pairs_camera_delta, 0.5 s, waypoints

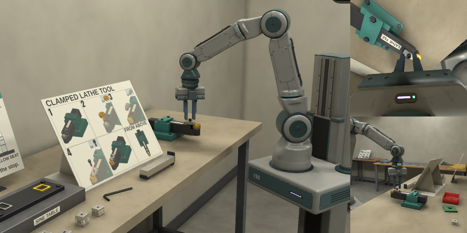R 59 0 1780, 0 97 25, 98 -5 19, 21. Base. Camera 1388, 0 -97 -25

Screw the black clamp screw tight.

position x=+0 y=+1 z=+0 rotation rx=-0.1 ry=-63.4 rz=-16.6 | base forward=+0 left=+0 turn_left=+0.0
